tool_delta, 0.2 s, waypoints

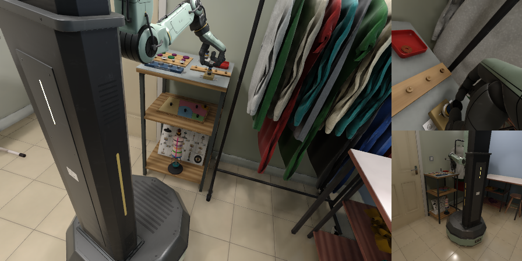R 115 332 951, 0 100 0, 99 0 15, 7, tips 23 37 129, 24 73 131, 8 54 76, -13 51 68. Base. Camera 1209, 8 60 80, 99 -13 0

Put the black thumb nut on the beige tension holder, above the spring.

R501500497500500500493t501507498i502491496m500500501r500500500 B500500500
